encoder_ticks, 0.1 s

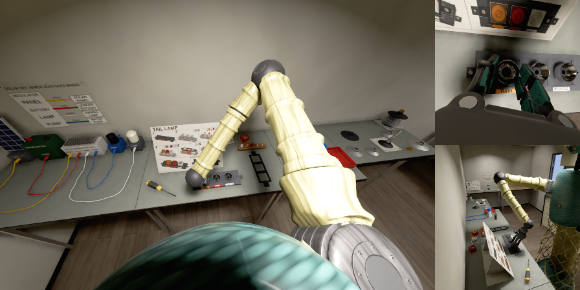R joints 104 22 38 129 -133 -71 -30, 574 -124 59, 44 -24 -86, -48 -88 0, 44. Torso joints 808. Base. Head -22 46. Camera 125 -31 807, 64 -26 -72, -37 -93 0
3237,2300,2481,3518,540,1239,1703,44,808,0,0,2048,1798,2572

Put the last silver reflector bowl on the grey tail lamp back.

3234,2300,2479,3515,537,1240,1703,42,808,0,0,2048,1799,2572
